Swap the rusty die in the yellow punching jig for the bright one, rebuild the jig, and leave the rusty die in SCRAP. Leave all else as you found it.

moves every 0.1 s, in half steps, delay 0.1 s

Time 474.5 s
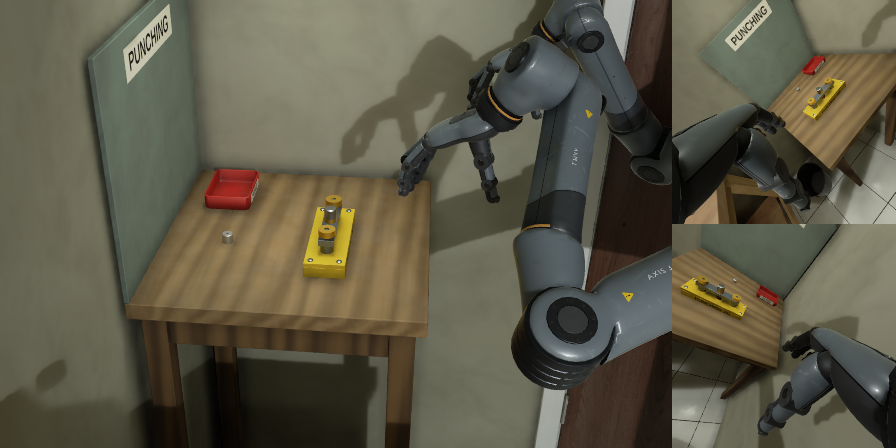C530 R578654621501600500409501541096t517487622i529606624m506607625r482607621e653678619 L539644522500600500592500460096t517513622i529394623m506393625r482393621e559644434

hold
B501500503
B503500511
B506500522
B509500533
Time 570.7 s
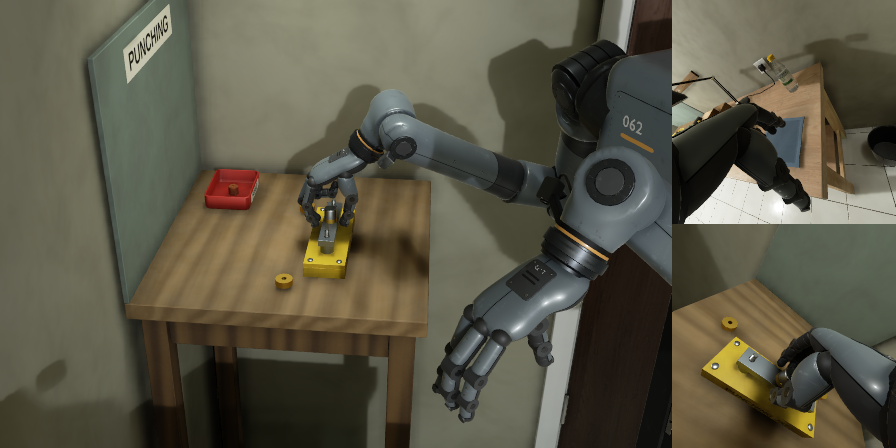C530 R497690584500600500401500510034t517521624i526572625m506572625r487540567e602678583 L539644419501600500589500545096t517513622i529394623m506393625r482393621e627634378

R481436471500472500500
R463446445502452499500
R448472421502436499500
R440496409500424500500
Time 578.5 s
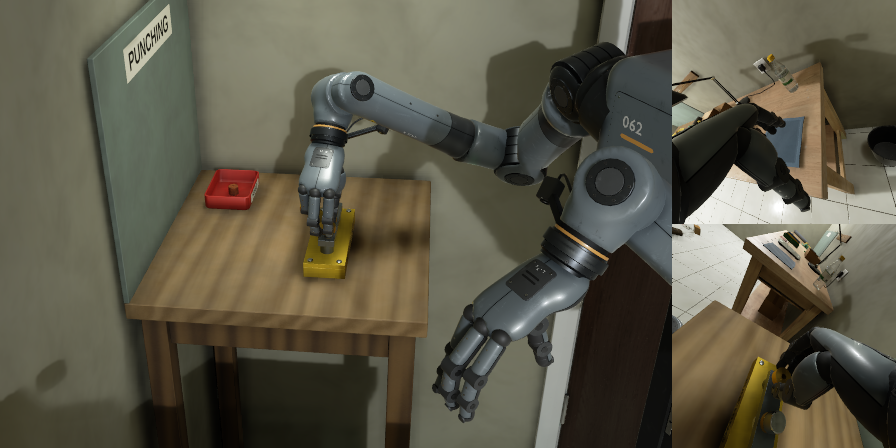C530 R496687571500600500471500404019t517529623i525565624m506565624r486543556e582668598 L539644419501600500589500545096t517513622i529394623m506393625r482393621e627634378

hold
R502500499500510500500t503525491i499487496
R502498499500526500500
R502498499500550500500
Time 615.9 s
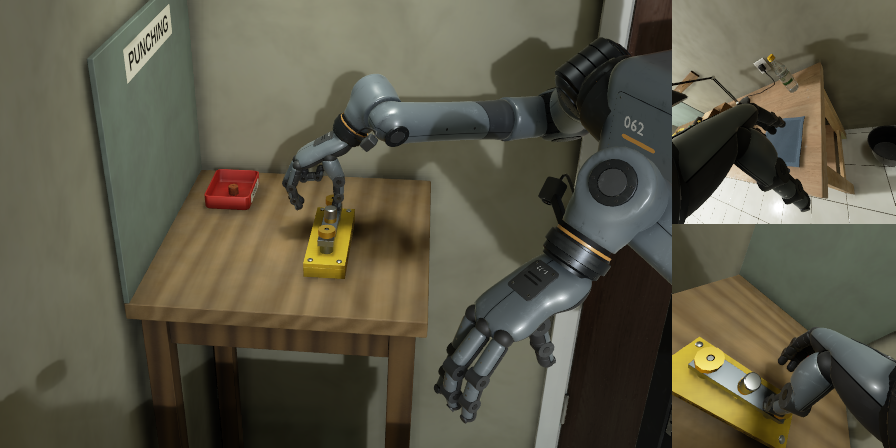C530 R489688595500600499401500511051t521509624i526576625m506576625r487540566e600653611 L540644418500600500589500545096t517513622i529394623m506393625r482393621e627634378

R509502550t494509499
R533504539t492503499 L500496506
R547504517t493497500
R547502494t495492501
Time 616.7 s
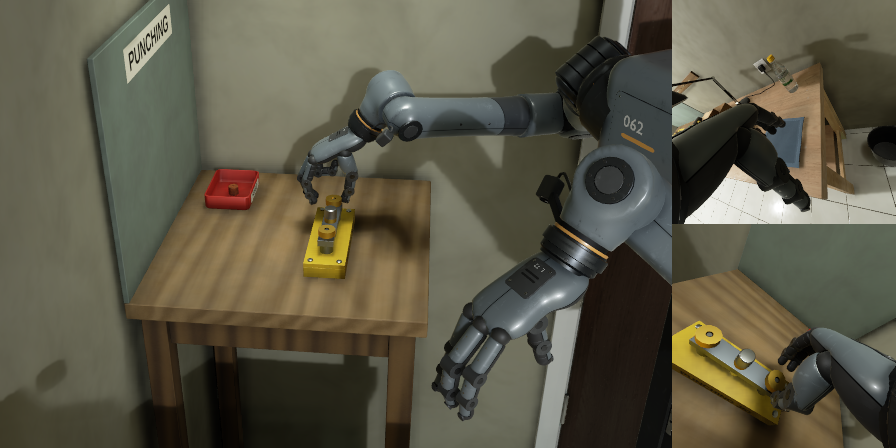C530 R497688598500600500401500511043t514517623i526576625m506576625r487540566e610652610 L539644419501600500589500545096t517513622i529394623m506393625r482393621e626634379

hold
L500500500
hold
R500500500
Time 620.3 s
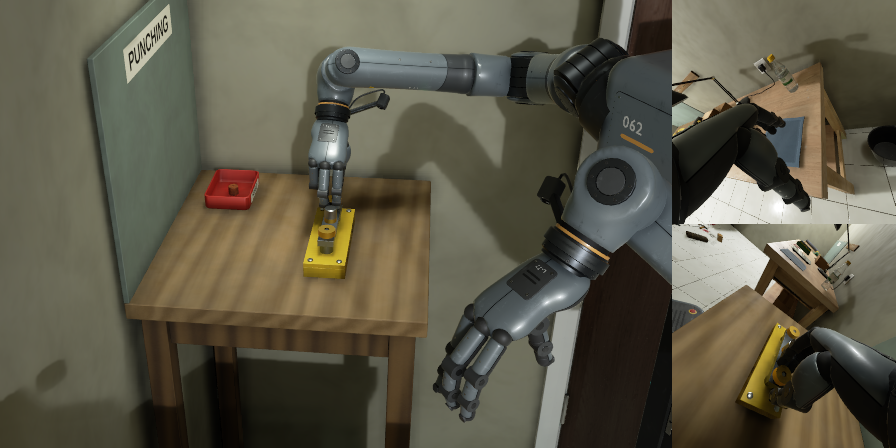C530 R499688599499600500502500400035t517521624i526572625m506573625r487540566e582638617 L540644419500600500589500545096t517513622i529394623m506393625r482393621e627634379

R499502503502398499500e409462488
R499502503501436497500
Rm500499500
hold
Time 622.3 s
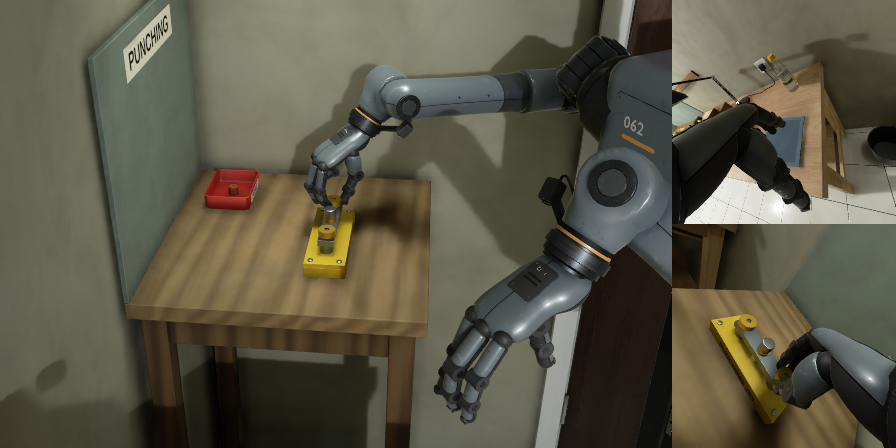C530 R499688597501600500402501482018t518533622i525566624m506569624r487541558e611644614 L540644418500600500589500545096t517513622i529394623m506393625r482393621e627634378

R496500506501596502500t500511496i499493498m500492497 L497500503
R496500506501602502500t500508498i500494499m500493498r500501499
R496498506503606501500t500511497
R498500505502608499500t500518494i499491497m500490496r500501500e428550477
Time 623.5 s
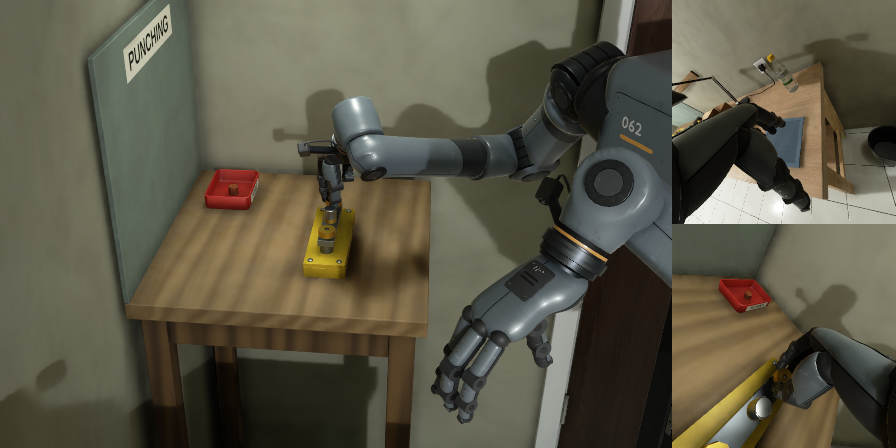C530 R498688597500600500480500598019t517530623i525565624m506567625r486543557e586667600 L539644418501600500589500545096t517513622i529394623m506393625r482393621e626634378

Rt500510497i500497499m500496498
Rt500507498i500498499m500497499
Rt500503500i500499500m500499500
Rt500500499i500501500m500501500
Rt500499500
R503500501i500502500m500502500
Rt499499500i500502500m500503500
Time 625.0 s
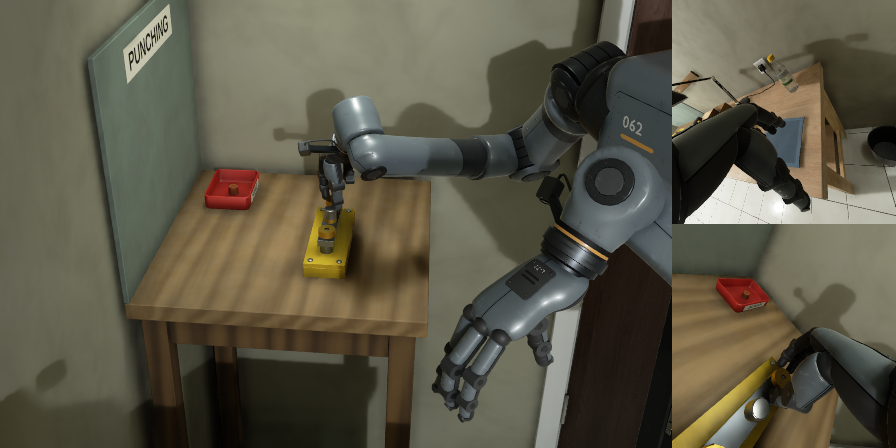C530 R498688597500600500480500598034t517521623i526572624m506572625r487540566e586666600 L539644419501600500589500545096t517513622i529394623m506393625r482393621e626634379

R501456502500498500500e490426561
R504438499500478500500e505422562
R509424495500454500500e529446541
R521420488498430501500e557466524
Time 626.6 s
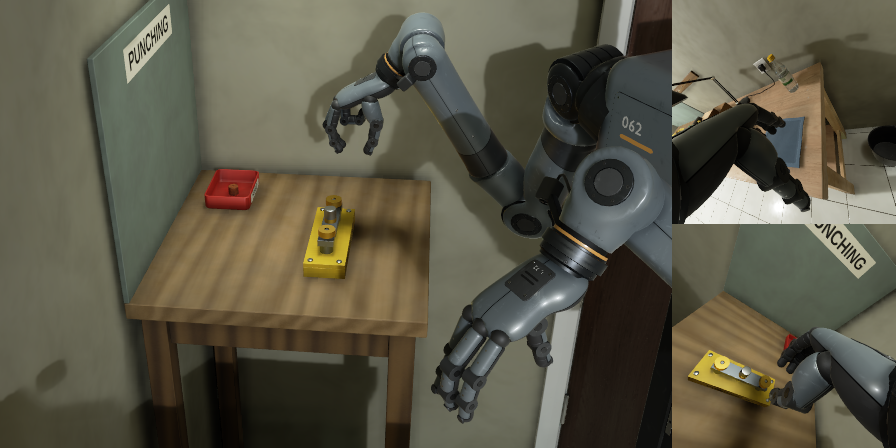C530 R508659591499600500401499517034t517521623i526572624m506572625r487540567e580683573 L539644418501600500589500545096t517513622i529394623m506393625r482393621e627634379

hold
hold
hold
hold
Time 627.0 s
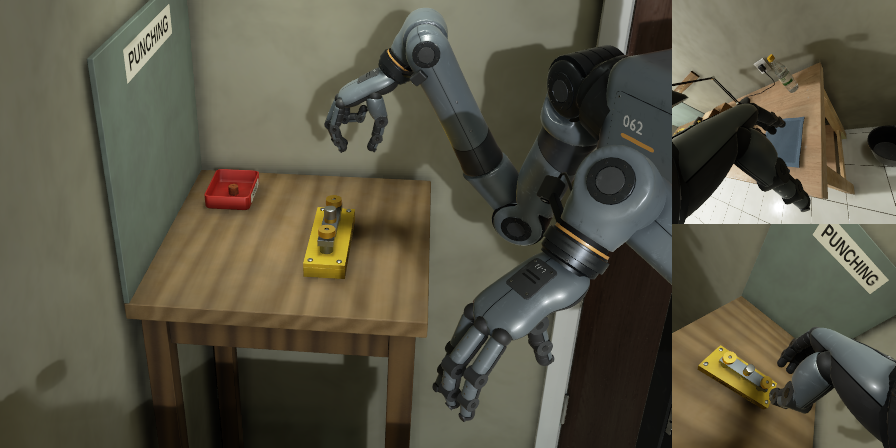C530 R509658591500600500401500511034t517521623i526572624m506572625r487540567e580683573 L539644419500600500589500545096t517513622i529394623m506393625r482393621e627634379

R500500500
hold
hold
hold
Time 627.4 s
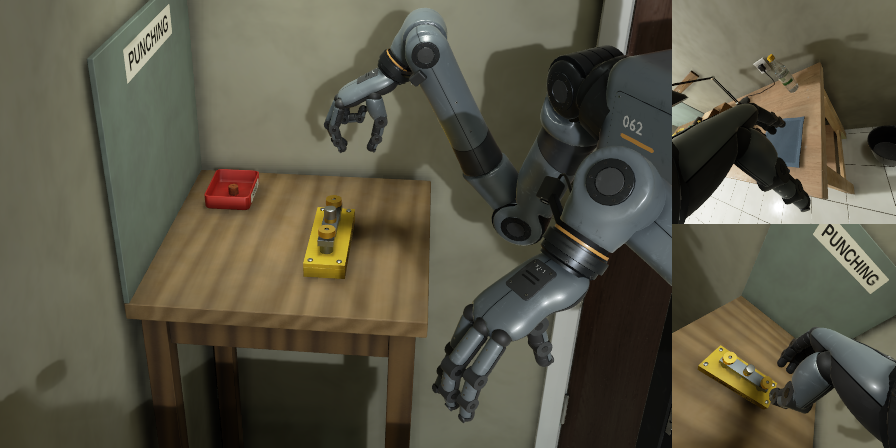C530 R509658591500600500401500511034t517521623i526572624m506572625r487540567e580683573 L539644419501600500589500545096t517513622i529394623m506393625r482393621e627634379

hold
hold
hold
hold
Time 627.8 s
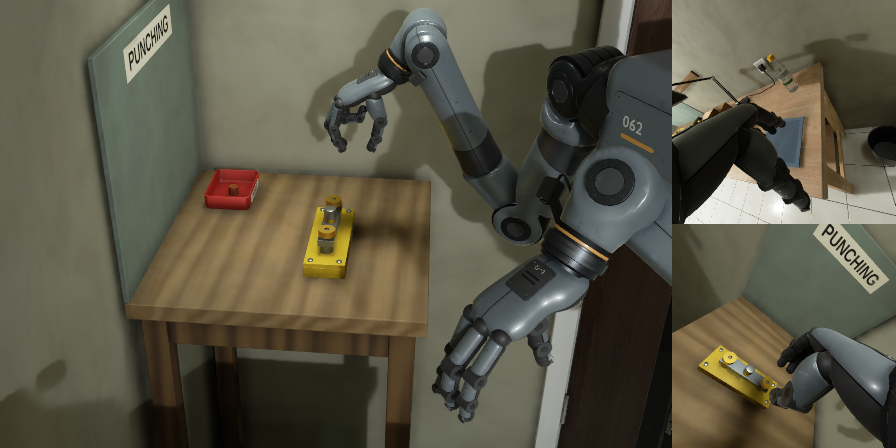C530 R509658591500600500401500511034t517521623i526572624m506572625r487540567e580683573 L539644419501600500589500545096t517513622i529394623m506393625r482393621e627634379

hold
hold
hold
hold
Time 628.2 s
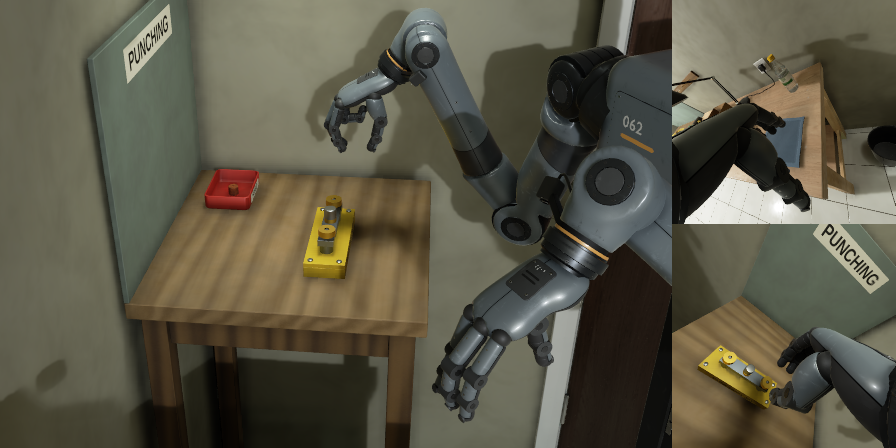C530 R509658591500600500401500511034t517521623i526572624m506572625r487540567e580683573 L539644419501600500589500545096t517513622i529394623m506393625r482393621e627634379

done
